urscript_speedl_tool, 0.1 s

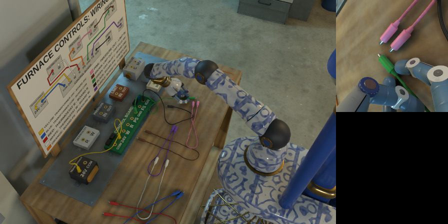R 108 1216 1095, 70 71 2, -71 70 -3, 23, tips 0 28 103, 13 5 144, -16 4 145. Base. Camera 2071, 1 77 63, 100 -1 0

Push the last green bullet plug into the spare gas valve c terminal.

speedl(in_tool([0.000, 0.000, 0.000, 0.00, 0.00, 0.00]), a=5)
rq_move(215)
set_thumb([0.000, 0.000, 0.000])
set_index([-0.083, -0.049, -0.045])
set_middle([0.053, -0.020, -0.003])
set_base([0.000, 0.000, 0.00])
